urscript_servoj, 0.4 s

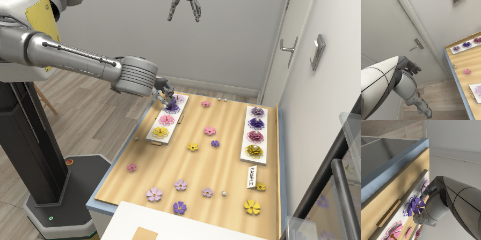R joints 76 29 -111 120 11 -93 45, 568 -48 57, 60 -62 -52, 57 78 -27, 26, tips 14 20 134, 16 77 135, 7 47 77, -11 44 69. L joints 74 62 -53 123 63 -91 73, 643 191 335, 0 0 -100, -100 0 0, 104, tips 9 10 133, 25 -112 135, 6 -113 135, -11 -113 131. Torso joints 738. Base. Camera 524 -952 702, 8 77 -64, 100 -9 1
servoj([1.3204, 0.5112, -1.9365, 2.0876, 0.1894, -1.6292, 0.7941]) # right
rq_move(191) # right
set_thumb([0.014, 0.020, 0.134]) # right
set_index([0.016, 0.077, 0.135]) # right
set_middle([0.007, 0.047, 0.077]) # right
set_ring([-0.011, 0.044, 0.069]) # right
servoj([1.2959, 1.0852, -0.9288, 2.1412, 1.0954, -1.5819, 1.2727]) # left
rq_move(0) # left
set_thumb([0.009, 0.010, 0.133]) # left
set_index([0.025, -0.112, 0.135]) # left
set_middle([0.006, -0.113, 0.135]) # left
set_ring([-0.011, -0.113, 0.131]) # left
set_torso([0.738])
set_base([0.000, 0.000, 0.0000])

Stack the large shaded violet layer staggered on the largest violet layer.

servoj([1.3217, 0.5257, -1.9105, 2.1083, 0.2096, -1.6210, 0.7987]) # right
rq_move(227) # right
set_thumb([0.013, 0.022, 0.134]) # right
set_index([0.017, 0.074, 0.135]) # right
set_base([0.000, 0.000, 0.0002])
